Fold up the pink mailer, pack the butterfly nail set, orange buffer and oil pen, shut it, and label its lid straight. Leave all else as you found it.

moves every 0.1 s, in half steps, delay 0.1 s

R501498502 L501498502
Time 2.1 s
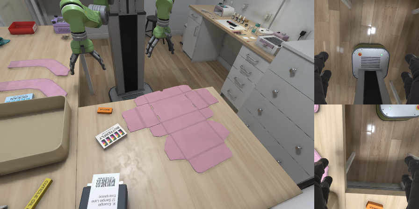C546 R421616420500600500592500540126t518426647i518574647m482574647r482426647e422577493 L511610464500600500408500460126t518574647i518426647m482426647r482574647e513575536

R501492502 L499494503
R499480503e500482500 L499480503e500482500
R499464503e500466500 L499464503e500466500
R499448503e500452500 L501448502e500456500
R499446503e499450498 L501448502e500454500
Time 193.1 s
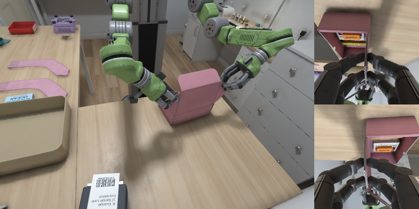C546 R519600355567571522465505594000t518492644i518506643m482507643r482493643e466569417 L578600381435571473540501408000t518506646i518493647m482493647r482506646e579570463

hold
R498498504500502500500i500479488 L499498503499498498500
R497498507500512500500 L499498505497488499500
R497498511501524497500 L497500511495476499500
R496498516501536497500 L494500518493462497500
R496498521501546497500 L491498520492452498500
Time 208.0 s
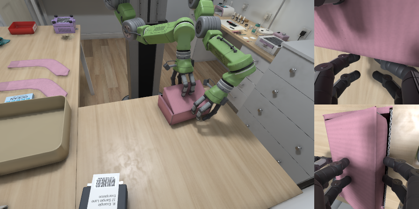C546 R537617390512595473462530587055t518464646i518535646m482535646r482464646e475579459 L555629363461591483583542536022t519519647i518481647m482481646r482519647e563566449

R497508507529500513500
R498510504529498513500r500510499 L498498501
R498512504529498513500m500495499
R498512504526500512500t500500501i500497499m500497499r500507499
R498514504523500512500t500498501i500499500m500499500r500506500
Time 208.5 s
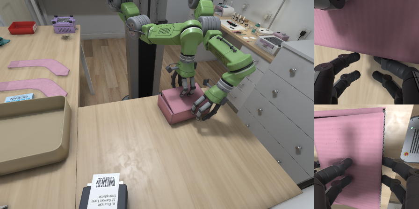C546 R536619391503600494460506591048t518469645i518533646m482533646r482463646e481573451 L555628362461591483583543536022t519519646i518481647m482481646r482519647e563566449

R498514504518500510500r500505500
R498512504
R498510504i500501500m500501500r500501500
Rt500499500
hold
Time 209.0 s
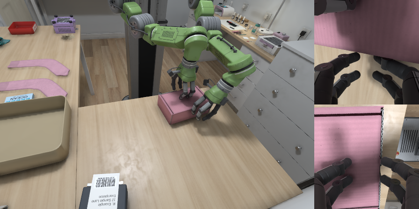C546 R536621392498600504460496591049t518467646i518532646m482532646r482466646e485569446 L555628362461590483583543536022t519519646i518481647m482481646r482519647e563566449

R498496504i500501500m500501500
R499488503t500499500
R499478503t500498500i500502500m500502500r500499500
R499476503
R499482503
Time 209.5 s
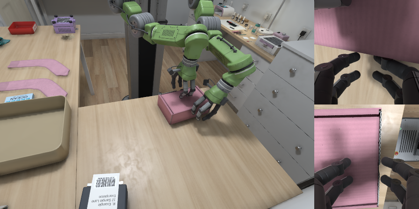C546 R536618392498600504460496591052t518466646i518534646m482534646r482466646e485568446 L555628362461590483583543536022t519519646i518481647m482481646r482519647e563566449

hold
L499498503
hold
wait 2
R498478501t500505500i500495500m500495500r500505500 L507472496
R495460496497500499500t500511500i500489500m500489500r500510500 L519442493
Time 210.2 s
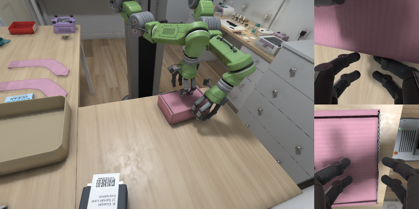C546 R536617392498600504460495591054t518465646i518534646m482535646r482465646e485567446 L555628362461590483583543536022t519519646i518481647m482481646r482519647e563566449

R482458471485502495500t500506500i500496500m500496500r500504500 L538416505497504499500
R466468444471506492500t500506498i500490498m500490498r500510498 L548412529493512497500
R453480419457510487500t500502500i500499500m500499500r500501500 L548430548481530495500
R445486402448510485500t500504501i500496501m500496501r500503501 L538456559470548493500
R440492394444510485500t500501500i500498500m500498500r500502500 L532476565466556490500
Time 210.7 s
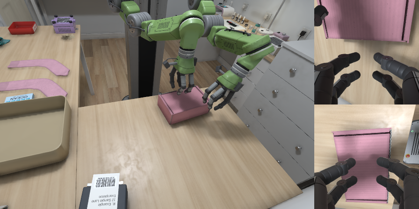C546 R530609381503599486463514592034t518475645i518524645m482524645r482475645e481570447 L564611366461590480587543526022t519519646i518481647m482481646r482519647e567565452

R437492389441512484500t500511497i500482495m500482495r500518495 L531478563463558490500
R437494389441512484500t500501500i500499500m500499500r500501500 L530480561463560490500
R439494387440512482500t500507498i500491498m500491498r500508498 L528480562463560490500
R440494389439512484500t500495502i500508503m500508503r500493503 L528480562463560490500
R443494394441512484500 L528482562463560490500
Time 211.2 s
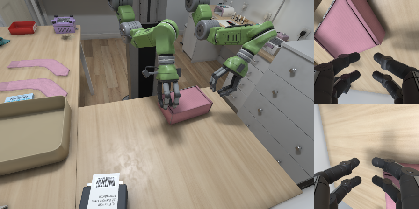C546 R516607351513580442477560577021t518481645i518517645m482517645r482482645e471581452 L572605381457586472589534468022t519519646i518481647m482481646r482519647e570575466

R449494405447510486500 L530480561463560490500
R456496419455508488500 L529482560466558490500
R467498438464506491500 L528482553469552491500
R476498456473506493500 L522484548471546492500
R486498478 L516488537478536495500
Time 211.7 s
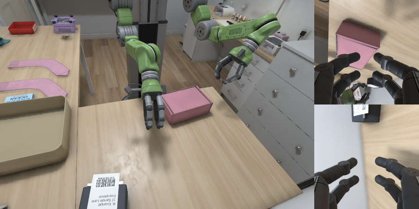C546 R504605328514549414491587548030t518477647i518523647m482523647r482478647e467586453 L580600395450581469563509423022t519519646i518481647m482481646r482519647e573578475

R494500494 L511492526484526496500
R499498498497500499500 L506494513492514498500
R500500500
hold
hold
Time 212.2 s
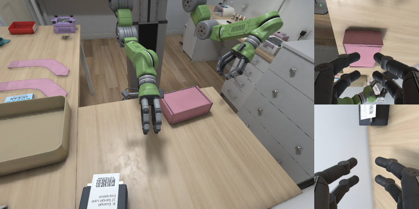C546 R502604324514542410493591542030t518477647i518523647m482523647r482478647e466587452 L583598401447579469546496411022t519519646i518481647m482481646r482519647e574578478

hold
L499498503 B500499500
B502491497
B505477492
B508462487
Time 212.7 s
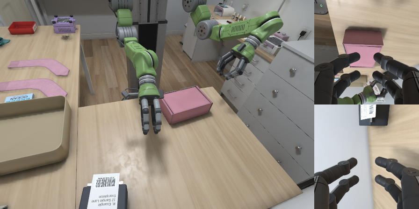C546 R501604324513542410493591541030t518477647i518523647m482523647r482478647e465587452 L582598401446579469546497411022t519519646i518481647m482481646r482519647e573578477

B509454484
B509453483
B508461486
B505477492
hold
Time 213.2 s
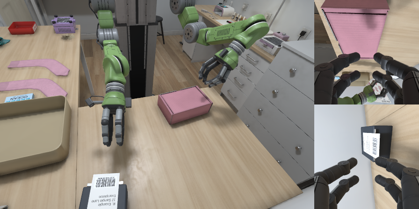C546 R471606311509543410496590542030t518477647i518523647m482523647r482478647e444587442 L556598383446579472541497409022t519519646i518481647m482481646r482519647e553578462

hold
hold
hold
hold
hold
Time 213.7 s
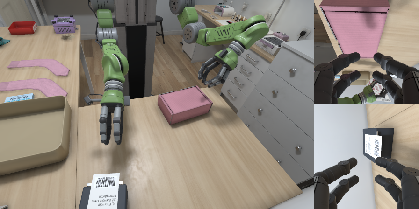C546 R473604313508542410495591542030t518477647i518523647m482523647r482478647e443587442 L558598385444578472541497409022t519519646i518481647m482481646r482519647e552578461

hold
hold
hold
R503496505
R500502500t500503500i500497500m500497500r500503500
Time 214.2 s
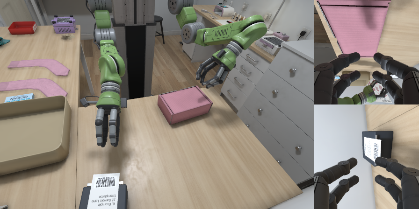C546 R471605312509542410496591542030t518477647i518523647m482523647r482478647e443587442 L555598383445579472541497409022t519519646i518481647m482481646r482519647e551578461

R495524489t500505500i500495500m500495500r500505500
R493550474t500505500i500495500m500495500r500505500
R495566461t500503499i500495499m500495499r500505499
R496566451t500510497i500486495m500486495r500514495
R501552448t500503499i500496499m500496499r500504499
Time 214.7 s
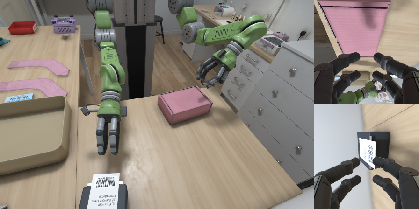C546 R470613307508542410496591542020t518482647i518518647m482518647r482482646e443587438 L556598383445579472541497409022t519519646i518481647m482481646r482519647e552578461

R504534449t500506498i500492497m500492497r500507497
R503520458t500496502i500507503m500506503r500493503
R501514471i500506502m500506502
R501506486
hold
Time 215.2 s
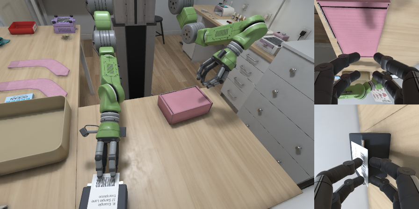C546 R471623295508542410496591542013t518485646i518514646m482514646r482486646e446583425 L556598383445579472541497409022t519519646i518481647m482481646r482519647e552578461

hold
hold
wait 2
R497498499
hold
hold
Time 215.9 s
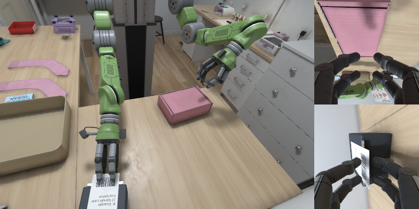C546 R471623294508542410496591542017t518484647i518517646m482517646r482483647e446582424 L556598383445579472541497409022t519519646i518481647m482481646r482519647e552578461

R498500501
hold
hold
Rt500505500i500496500m500496500r500505500
hold
R499496503t500505500i500496500m500496500r500506500
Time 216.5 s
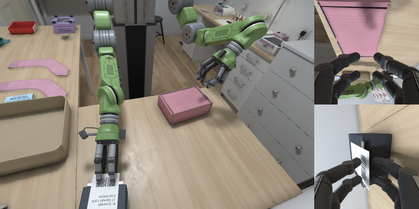C546 R471623294508542410496591542016t518485647i518516646m482516646r482484647e446582424 L556598383445579472541497409022t519519646i518481647m482481646r482519647e552578461

Rt500505500i500496500m500495500r500506500
Rt500505500i500496500r500506500
Rt500505500i500496500m500495500r500506500
Rt500504500i500495500m500495500r500505500
Rt500501499i500495500m500495500r500501499
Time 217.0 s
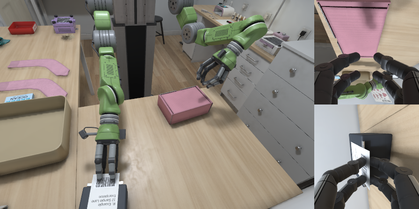C546 R471623294508542410496591542001t518493647i518510646m482510647r482492647e446582424 L556598383445579472541497409022t519519646i518481647m482481646r482519647e552578461

Rt500502499i500498499m500498499r500504498
Rt500506497i500494497m500493497r500509496
Rt500508497i500493496m500493496r500511495
Rm500492496
R499500503r500509496
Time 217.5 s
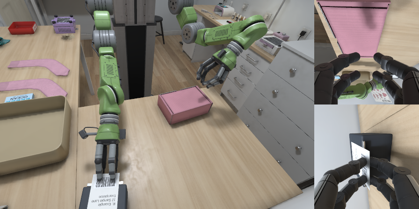C546 R471622294508542410496591542000t518494646i518508646m482508647r482494647e446582424 L556598383445579472541497409022t519519646i518481647m482481646r482519647e552578461

Rt500505498
hold
R499500503502502499500
R499492503
R499474503
